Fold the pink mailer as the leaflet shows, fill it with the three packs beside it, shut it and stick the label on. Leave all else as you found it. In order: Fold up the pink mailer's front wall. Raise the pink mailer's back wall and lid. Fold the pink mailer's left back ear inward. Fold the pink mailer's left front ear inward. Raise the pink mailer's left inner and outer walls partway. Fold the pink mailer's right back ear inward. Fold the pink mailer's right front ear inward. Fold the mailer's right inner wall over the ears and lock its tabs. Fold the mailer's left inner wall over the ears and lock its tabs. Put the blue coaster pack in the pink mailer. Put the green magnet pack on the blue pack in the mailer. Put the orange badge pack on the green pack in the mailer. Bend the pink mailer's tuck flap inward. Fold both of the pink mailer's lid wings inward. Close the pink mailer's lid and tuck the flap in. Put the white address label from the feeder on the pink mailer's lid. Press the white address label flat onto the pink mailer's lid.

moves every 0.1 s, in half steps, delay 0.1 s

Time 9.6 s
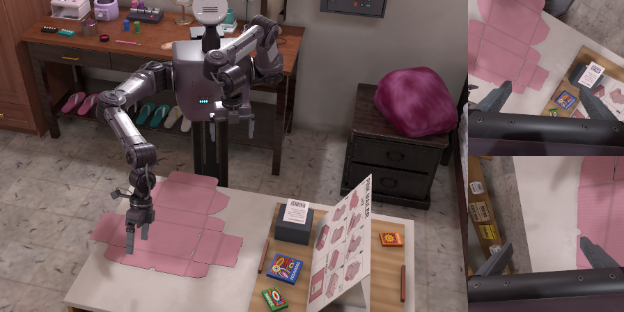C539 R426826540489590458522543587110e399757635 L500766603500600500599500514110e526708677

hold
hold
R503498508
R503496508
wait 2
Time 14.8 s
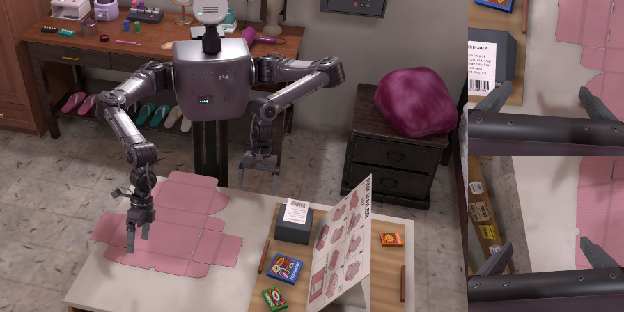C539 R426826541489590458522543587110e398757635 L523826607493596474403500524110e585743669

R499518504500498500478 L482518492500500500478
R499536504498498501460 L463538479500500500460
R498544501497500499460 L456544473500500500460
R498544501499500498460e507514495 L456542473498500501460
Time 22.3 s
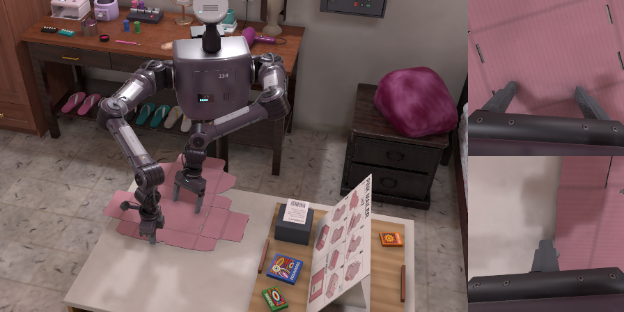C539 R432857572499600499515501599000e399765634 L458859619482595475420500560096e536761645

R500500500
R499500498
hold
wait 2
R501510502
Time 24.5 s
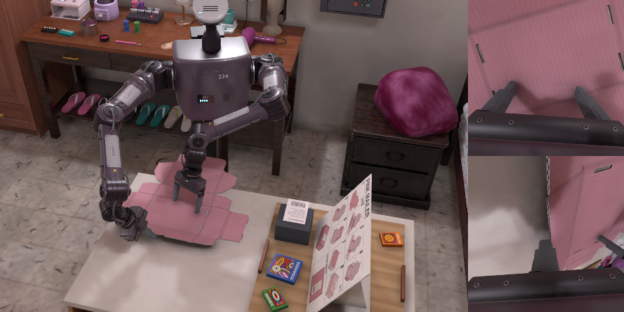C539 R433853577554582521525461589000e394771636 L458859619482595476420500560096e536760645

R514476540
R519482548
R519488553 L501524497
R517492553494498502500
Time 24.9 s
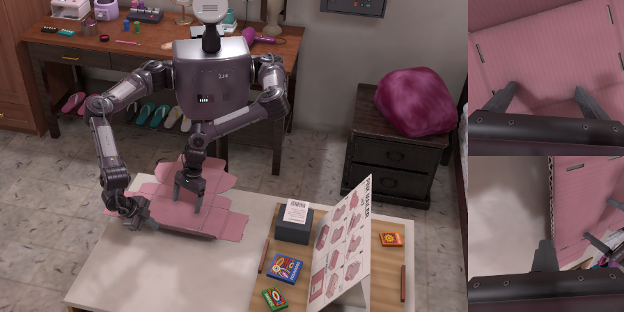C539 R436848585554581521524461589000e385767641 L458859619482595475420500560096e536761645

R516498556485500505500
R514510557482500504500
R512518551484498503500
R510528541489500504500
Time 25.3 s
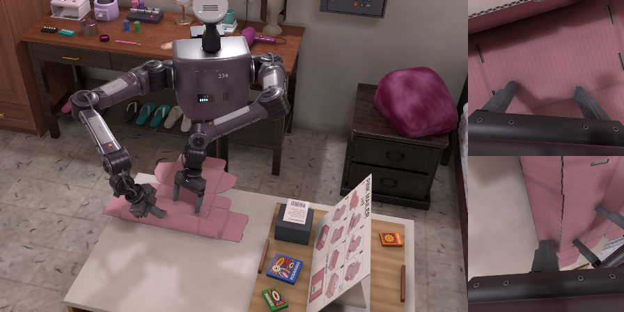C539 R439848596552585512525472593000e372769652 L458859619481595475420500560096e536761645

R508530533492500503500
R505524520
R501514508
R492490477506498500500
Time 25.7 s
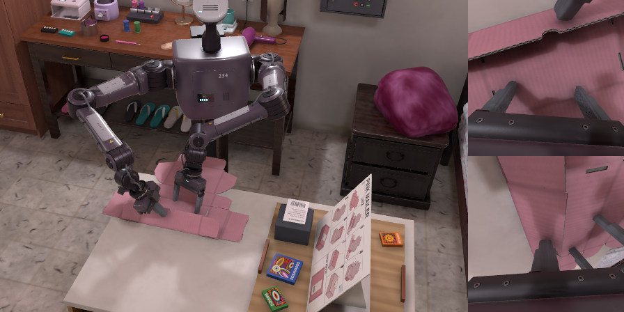C539 R440851600551586506525478594000e367771657 L458859619482595475420500560096e536761645

R480468443509498501500e538480459
R467464414506500500500e551474446
R461474410e560478447
R476488445e541488466
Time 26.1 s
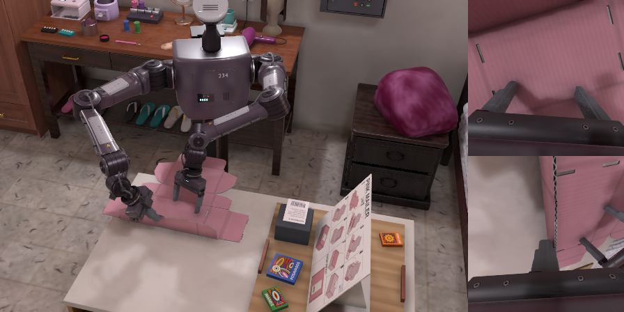C539 R434845587552585511525473593000e373767650 L457859619482595475420500560096e536761645

R494496483e515498488
R499500498
hold
hold
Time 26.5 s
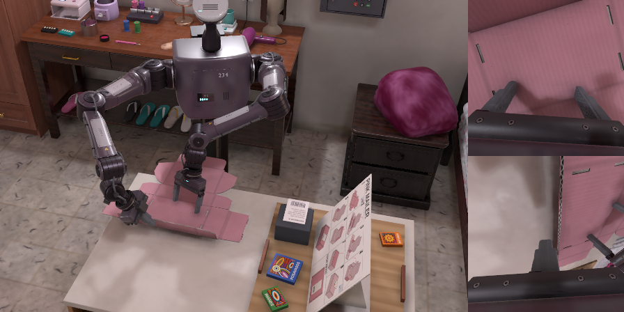C539 R432844582551585511525473593000e378766646 L457859619482595475420500560096e536760645

R489462506486500503500 L501506497500500500500
R478430514472498506500 L502490499
R479434531463480498500 L501474502
R489458546461458491500 L503460508498502501500
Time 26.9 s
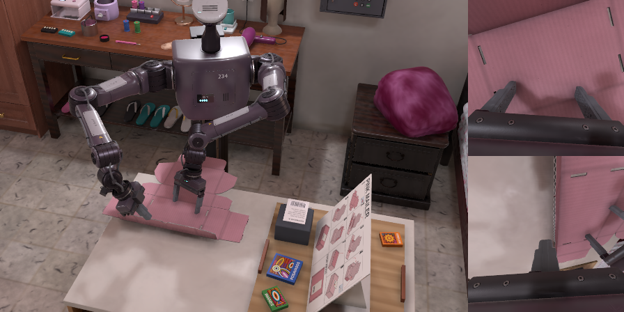C539 R429835583550587500523487597000e371764653 L457858618482595476420500560096e536760645

R496480554459444485500 L511460502498506501500
R501494557455434480500 L516466498499508503497
R501502555452432479500 L525474493501512502500
R499502556450434480500 L535480492501516502500
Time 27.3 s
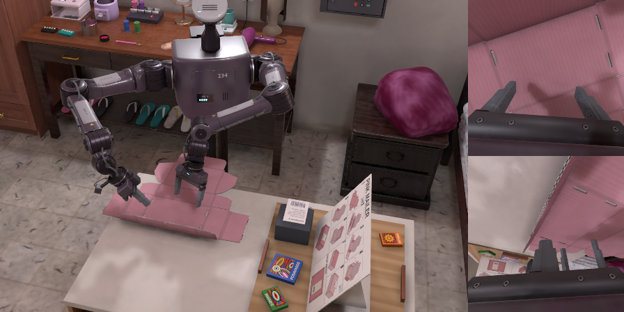C539 R428832595561579496479521595000e360765667 L460850618480595476423500564096e541755645

R501502557446436479500 L545482488501518502500
R504504558443438478500 L549484489501522502500
R506506557441442478500 L549486489499522503495
R507508555439444477500 L549484489499522504493
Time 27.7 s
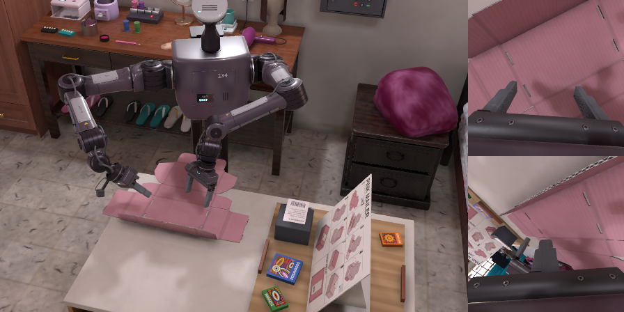C539 R428833608574567498447561559000e354768680 L469846615475595480434499575088e552752647

R509510554436448476500 L549484489499522504500
R511514554434450477500e492512537 L548486487499522503500
R512516551431454478500e496512531 L548486487499522503500
R516516550428456477500e496510525 L548484487498522505495
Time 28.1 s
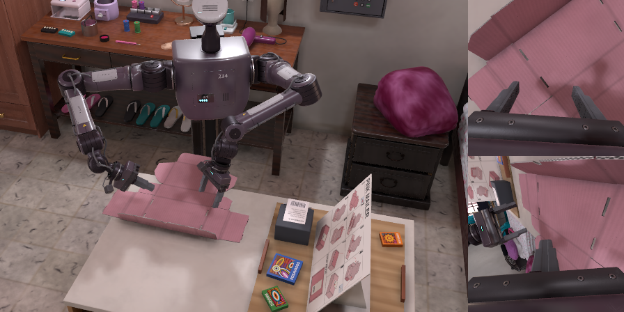C539 R430836619585552500448585499000e352770690 L480843612469594484448498585086e564750652

R518518551427460475500 L549484489498520505500
R518522551427464475500 L551484488497520503500
R517522549425466476500 L548484487497522503500e528488520
R517520547423470474500 L548486487498522505495e524488519
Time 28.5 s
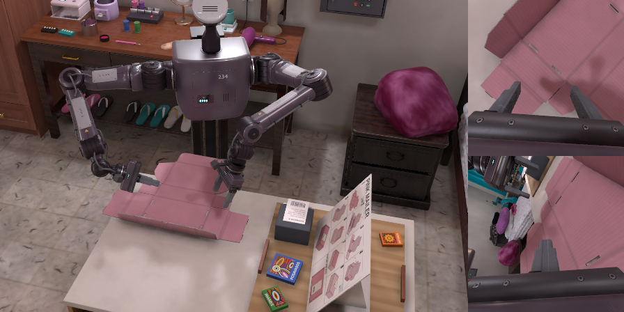C539 R434840630593536502472574439000e351771696 L491839609464592487463498593081e573748657

R517520547423474474500 L548486487498520505500e526494518
R517520549421478475500 L549484489498520505500
R518520551418482474500 L551482488496522506500
R515520548425484474500 L547486490495520504500
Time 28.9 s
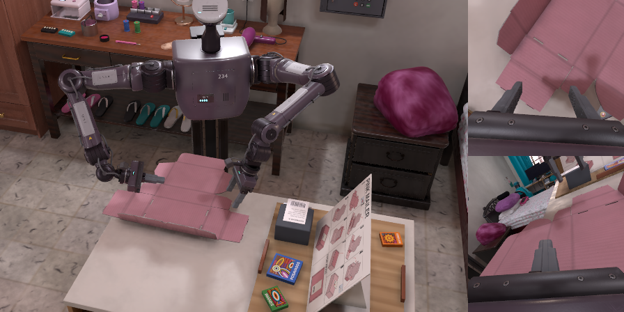C539 R437845640598519503498528404000e351771695 L501836605458591492479499598076e580746662

R508510529454490485500 L527492492
R503502509 L508498499500504500497
hold
R501500502500500500500 L501498502
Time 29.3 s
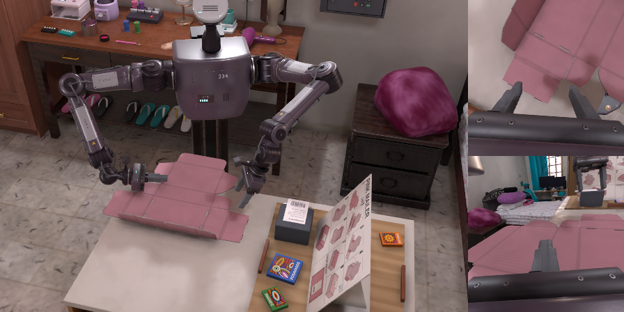C539 R439847645599511505505500400000e352772692 L506835604457590494487500599076e583746664

hold
hold
hold
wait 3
R504496505
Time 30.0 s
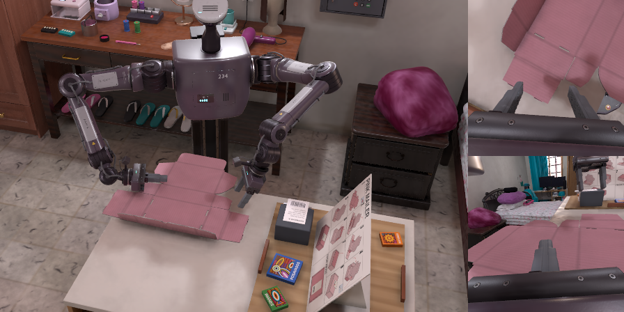C539 R439847645599511505505500400000e352773692 L506834604457590494486500599073e582746664

hold
hold
hold
B500500496
B500501485
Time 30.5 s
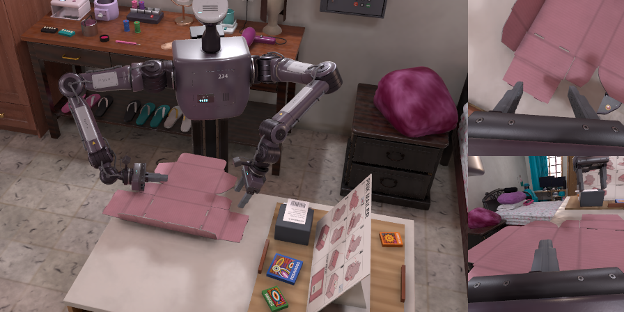C539 R439847645599511505505500400000e352772692 L506834604457590494487500599073e582746664

B500502469
B500503454
B500503443
B500503436
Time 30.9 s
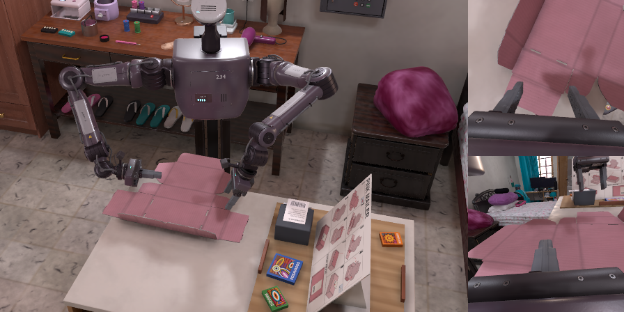C539 R431847650599511494494500400000e350772704 L493834602456590499497500600073e577746655

B500503433
B500504434
B500504440
B500503450
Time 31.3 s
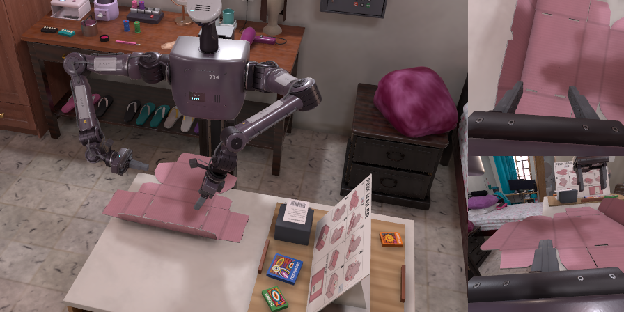C539 R417847662596511474474500404000e349772731 L468834602457590508518500598073e562746637

B500502463
B500501479
hold
hold
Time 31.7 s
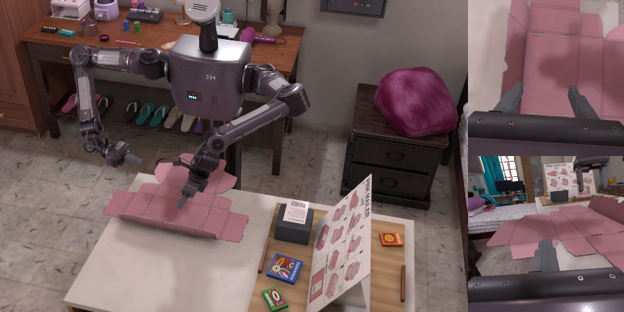C539 R412847668593511465464500407000e351772746 L457834603458590512528500596073e551746628

hold
hold
hold
L531516487503500516500
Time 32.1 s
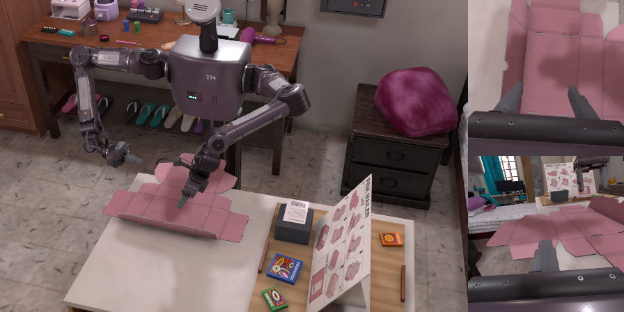C539 R412847668593511465465500406000e351772746 L457834603458590512527500596073e551746628

R505502507500502500500 L559538470510500533500
R522516532500516500500 L561562474514500546500
R535536557500530500500 L546576486516500556500
R528556549500530500500 L534572494513500555500
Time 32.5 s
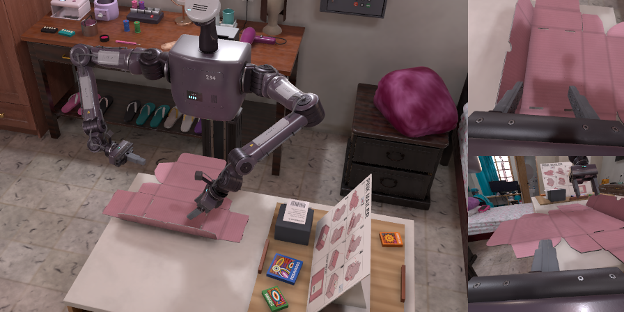C539 R415850673590511457457500410000e351772748 L467845598436574519527499596073e565757630

R519570523500526500500 L526562495509500543500
R523572498500524500500e492562431 L514546497507500525500
R537560485500524500500e505574460 L504528499
R563536475498526501500 L501516502
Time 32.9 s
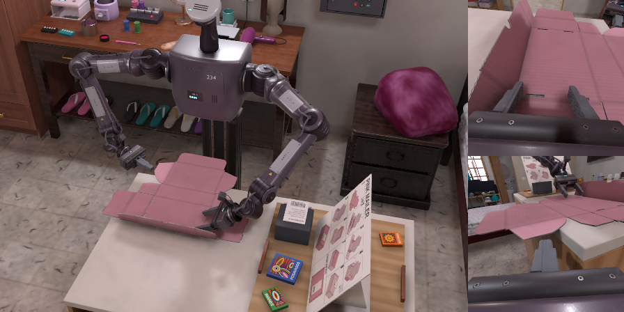C539 R420864676580511441441500419000e350779740 L472857597418553523528500596073e571774633

R588512466498528501500 L502516506
R595498462500528500500 L504528505499498498500
R587498463502524499500 L503538503
R551498476500514500500 L503540503
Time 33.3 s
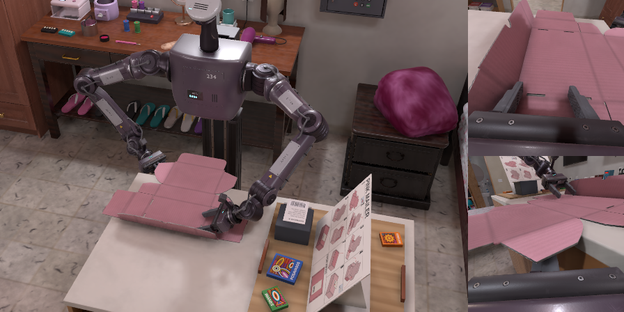C539 R439867669566510426426500433000e353794733 L471858597417551523528501596073e570776633

R517498488500506500500
hold
hold
R514462491501500502500
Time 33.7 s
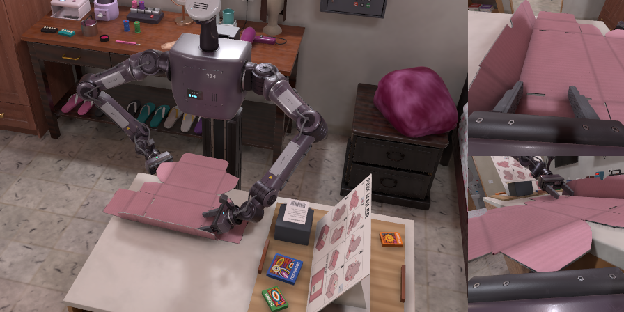C539 R442867668562510422422500437000e355800732 L471858597417550524528501596073e569777632

R517428490501502502500
R513428478503496503500
R503442467503488503500
R499442456503482503500
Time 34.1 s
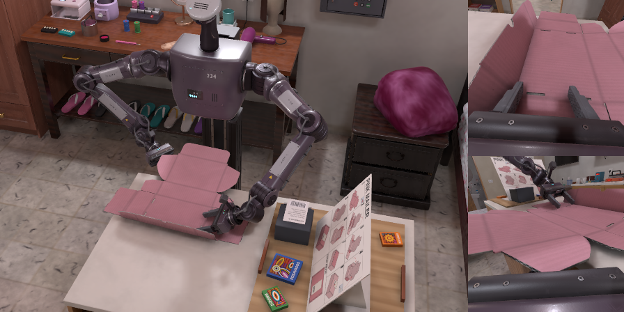C539 R443855667563512423423500436000e352792735 L472858597417550524528501596073e569777632

R499442449503478503500
R496442446501474502500
R493444439500474500500
R490452431501478502500 L497540510
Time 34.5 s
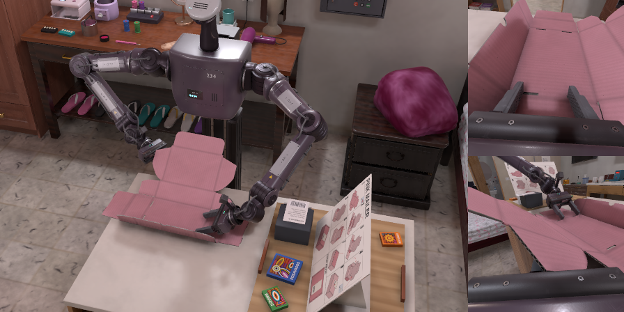C539 R441843660574513434434500425000e350779740 L472858596417551523527500596072e569776632

R490462425501480502500
R486472426503482501500
R478478433503488503500
R476474434501492504500
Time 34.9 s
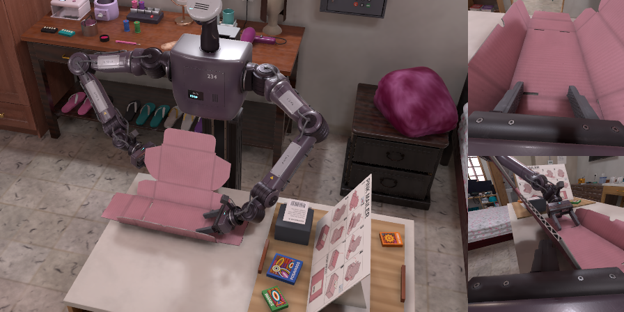C539 R438835645582515445444500417000e350777738 L472858596417550523528501596072e570777632

R475472435502494506500
R474492439504492505500e498500458
R477520447505488507500e500508447
R479542459505484509500e503514444
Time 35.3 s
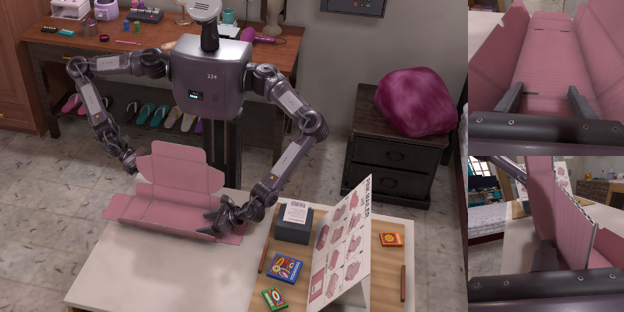C539 R433832632585519451450499413000e349778730 L472858596416550523527502596072e570777633

R482550473505480509500
R484554485505478507500
R487556494504480505500
R489552493501484504500
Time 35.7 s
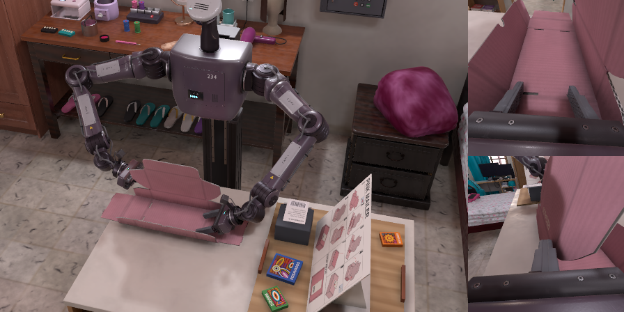C539 R430843627591525466465500406000e350781718 L472858596416550523527502596072e570777633

R490542489501490502500
R492530490
R496520495
R497510503
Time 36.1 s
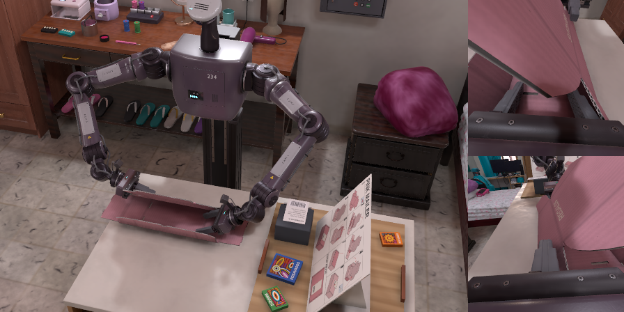C539 R428849625592525472471499404000e352785710 L472858596416550523527502596072e570777633

R498498511
R501484525505504507500
R502476542504510511500
R502488554505512513500
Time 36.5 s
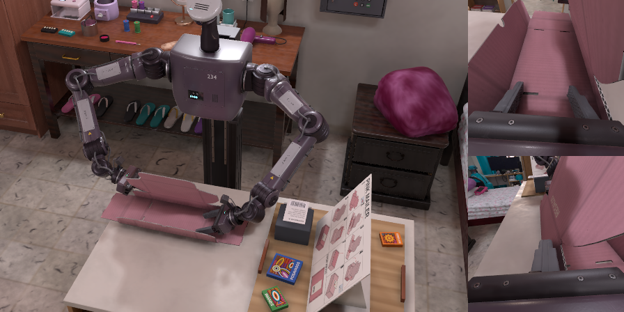C539 R429847628591529470469500405000e351783713 L472858596416550523527502596072e570777633

R502504559511510513500
R495512557530512506500
R485514554547514500500
R478512552557516494500
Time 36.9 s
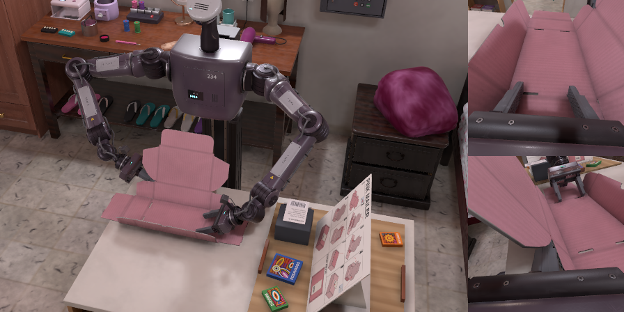C539 R429848641585540467459513410000e349778726 L472858596417550523527502596072e570777633

R476508547561518493500
R485504529540512494500
R494502508
hold
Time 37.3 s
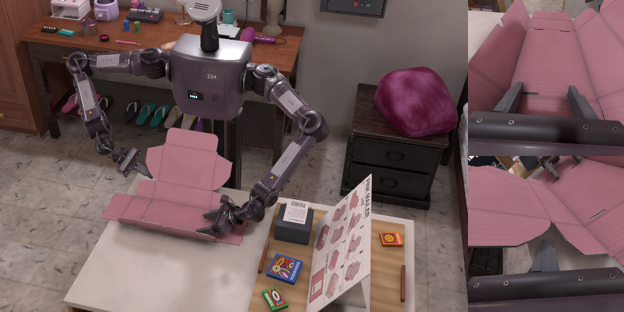C539 R425849650584547474452544424000e349775732 L472858596417550523527502596072e570777633

hold
hold
hold
R497504497
R496504495
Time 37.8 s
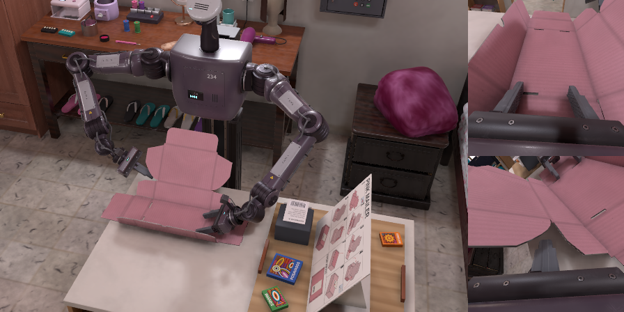C539 R425849650584547474452544424000e349775732 L472858596417550523527502596072e570777633

R497502497
hold
hold
L498510505
L500488500501498491500
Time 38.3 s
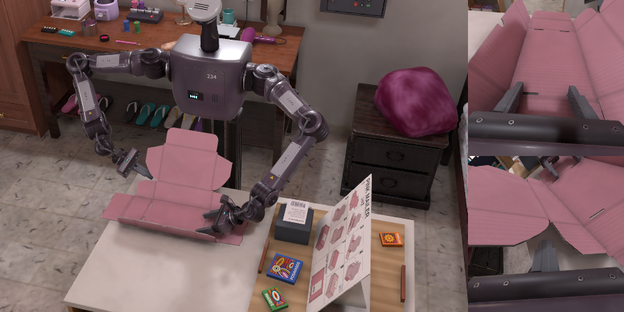C539 R425850649584547474452544424000e349776732 L472858596417550523527502596072e570777633

L497486492
R506496506494500502500 L496494489
R527488511468506501500 L499510496
R550480514442512499500 L503520501
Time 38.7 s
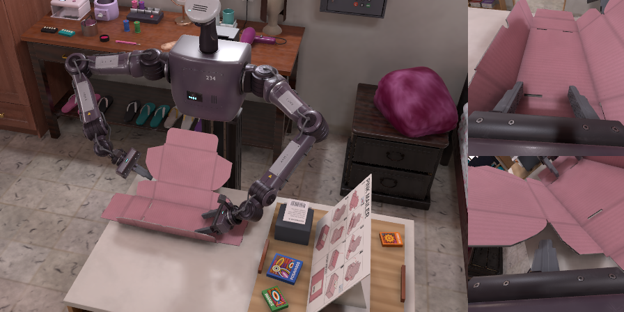C539 R424850649584547473452542423000e349775733 L471857594418553522526500596073e570775632

R559474515432514499500 L503526503
R552468509434514498500 L505538502
R528458477454506491500 L506540500
R504452446479496484500 L507542502
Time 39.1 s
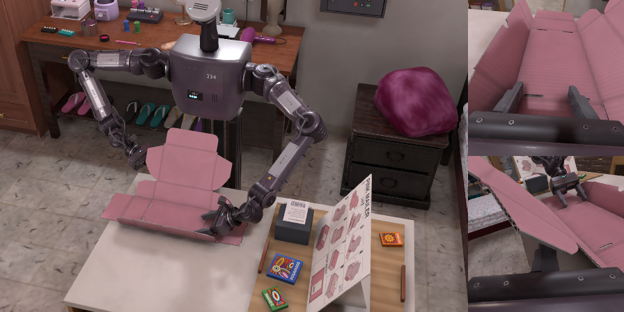C539 R436844652580527447444504417000e350775740 L471858594417551523527501596073e568777632

R492462431493492487500
R486472431499492496500e498506454
R484470431501494502500
R483470434501494504500
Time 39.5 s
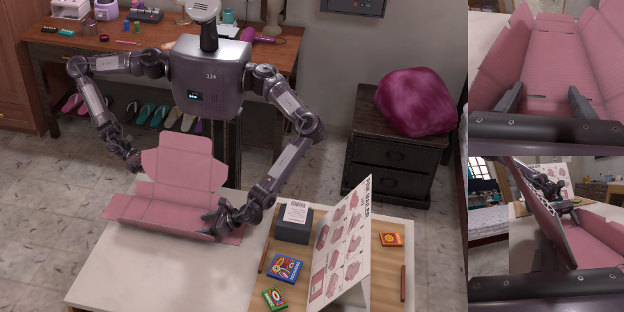C539 R434835639584515449448500415000e349778731 L470858593416550523527500596073e568778631

R484494442504492505500
R484522448505488509500
R485540459503484509500
R487548471503480508500
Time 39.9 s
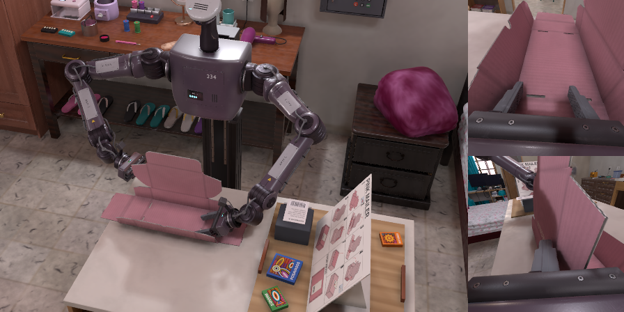C539 R431834626587520455455500411000e349779721 L470858593416550523527500596073e568778631

R488554485505478507500
R492554494502480506500
R494546494501484504500
R495540493503490503500
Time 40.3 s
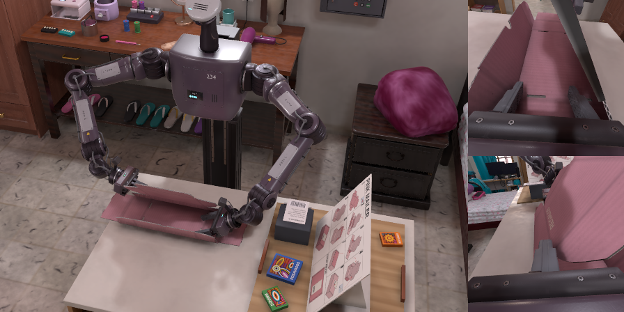C539 R428844621592524470469499405000e352782709 L470858593416549523527500596073e568778631

R496526489501496502500
R497526492
hold
hold
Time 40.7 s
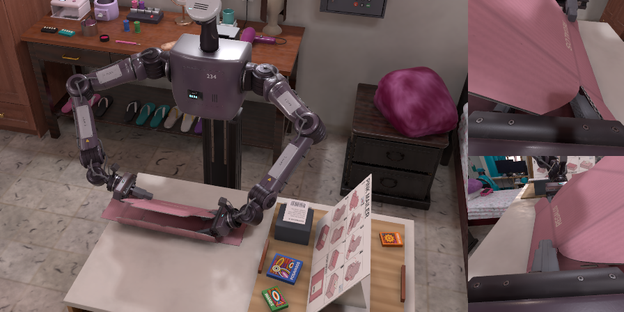C539 R427848620594524475475498403000e354784704 L471858593416550523527500596073e568778631

hold
R499518498
hold
hold
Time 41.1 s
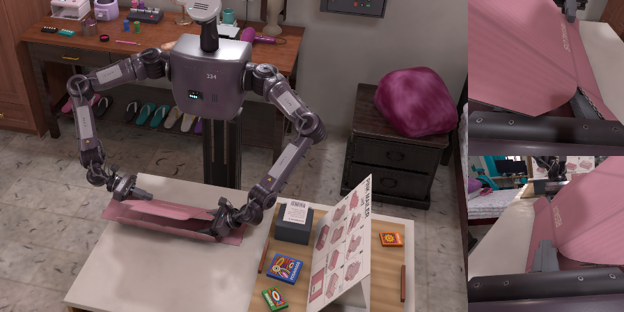C539 R427849620594524475475498403000e354784704 L470858593416550523527500596073e567778631

hold
hold
hold
hold
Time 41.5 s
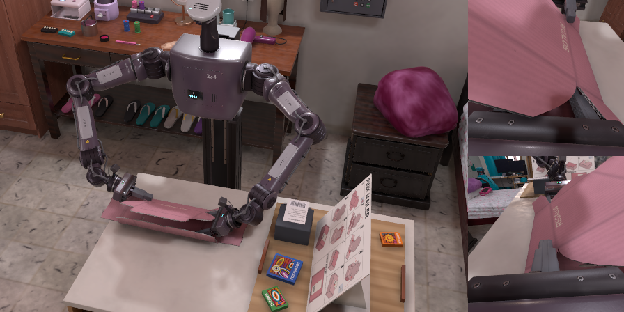C539 R427849620594525475474498403000e354784704 L471858593416550523527500596073e568778631

hold
R499520496
R498522494
R498522494
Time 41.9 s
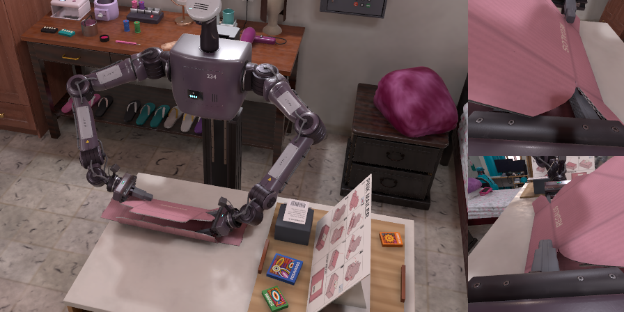C539 R427849619594525475475498403000e354784704 L471858593416550523527500596073e568778631

hold
R498514501
R498504507
R501490525506506506500
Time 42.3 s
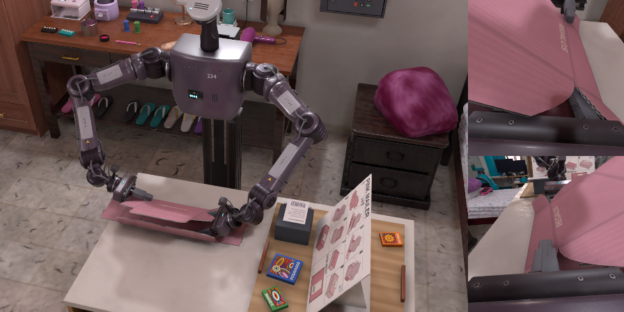C539 R427849620593525475475498403000e354784704 L471858593416550523527500596073e568778631

R503482544508512512500
R504492560509512514500
R503502563510510511500
R496512559528512507500
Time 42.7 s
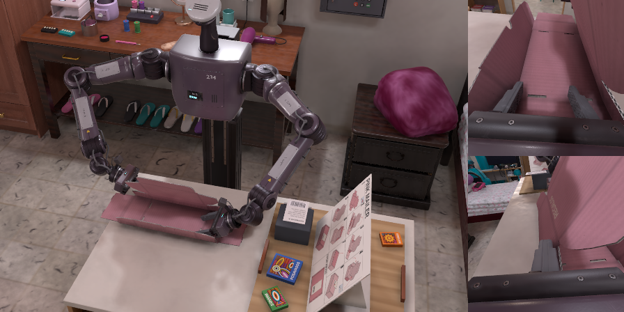C539 R427847628590533470468500405000e350779714 L470858593416549523527500596073e568778631

R487514552546516503500
R479510548559518498500
R476508547562516495500
R487504528539510497500
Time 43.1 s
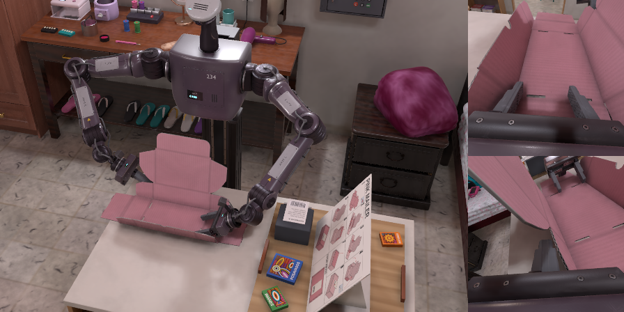C539 R424849640585544472457528414000e349776724 L470858593416550523527500596073e568778631

R498502507
hold
hold
hold
